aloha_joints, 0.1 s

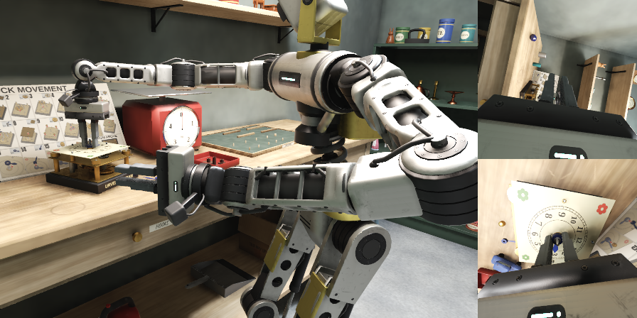R joints 85 33 -79 48 -98 93 -58, 593 -315 117, 0 0 -100, 95 -30 0, 20. L joints 49 71 -80 125 125 30 31, 485 170 170, 86 -50 0, 0 0 100, 12. Torso joints 436. Base. Camera 463 780 370, -28 -92 -27, -96 28 3
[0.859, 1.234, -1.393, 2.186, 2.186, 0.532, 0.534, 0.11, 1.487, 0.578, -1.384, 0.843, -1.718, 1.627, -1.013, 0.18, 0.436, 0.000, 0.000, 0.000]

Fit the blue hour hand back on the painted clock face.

[0.859, 1.234, -1.393, 2.186, 2.186, 0.532, 0.534, 0.11, 1.487, 0.578, -1.384, 0.843, -1.718, 1.628, -1.013, 0.31, 0.436, 0.000, 0.000, 0.000]
